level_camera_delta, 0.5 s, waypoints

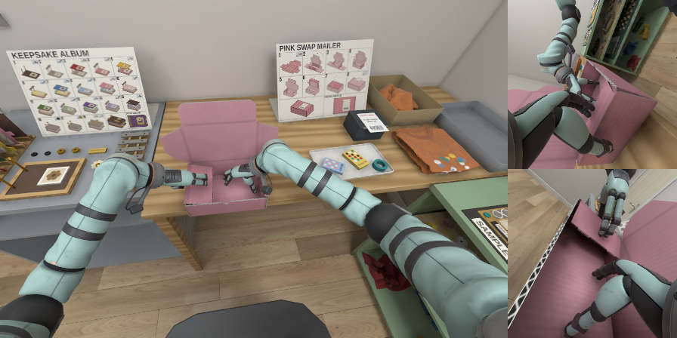R -34 558 377, -3 100 2, -95 -3 32, 81, tips 13 -10 103, 18 88 105, 4 91 105. L -173 505 347, 8 90 42, -98 15 -13, 56, tips 13 -6 105, 18 -76 105, 3 -73 106. Base. Head -8 43. Camera 1350, 2 78 63, 100 -2 0

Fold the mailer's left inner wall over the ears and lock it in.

R502512499500500501492t502507502i500501500m501494502 L490528504514497511498t500500500i500502500m500500500 B500500500
